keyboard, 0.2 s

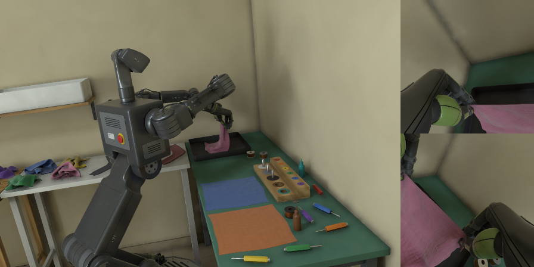R 80 506 1778, 11 98 14, 88 -17 45, 0, tips 16 47 123, 22 54 127, 3 45 125, -13 47 122, -28 49 109. L 55 511 1959, 21 98 -6, -80 13 -58, 0, tips 12 -44 124, 22 -51 126, 2 -49 125, -13 -47 122, -28 -48 109. Base. Camera 663, -4 29 96, 99 12 0

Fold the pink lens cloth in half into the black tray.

R> d12 f11 w1 L> d12 f12 w1
